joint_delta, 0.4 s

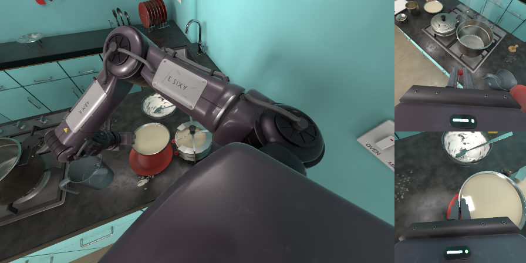R joints 100 2 -132 79 -81 -6 42, 548 -174 997, 26 -57 -78, -83 -54 12, 3. L joints 131 75 -113 128 -73 -18 -34, 519 303 1228, 68 6 -73, 10 -100 0, 11. Torso joints 850. Base. Head -53 55. Camera 100 -56 1550, 34 -47 -82, -80 -60 0

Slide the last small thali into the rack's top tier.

R500501499499498501495497 L500501500500500500500489 B500500500
